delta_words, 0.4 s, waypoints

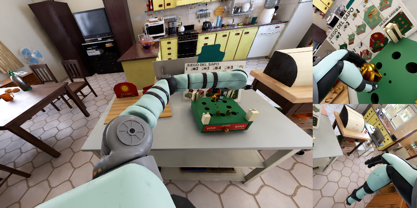R 397 41 -28, 0 100 0, 90 0 44, 81, tips 13 -10 103, 18 89 104, 3 90 105. L 318 406 511, -1 100 6, 0 6 -100, 45, tips 13 -9 104, 18 -68 106, 3 -65 106. Base. Head 64 36. Camera 575, -8 63 77, 99 12 0

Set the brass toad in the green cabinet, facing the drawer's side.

R right 0 L right 15 down 23 near 2 tipaway 1 cw 1 close 15t500489499i500510499m500506499 B500500500 E499500
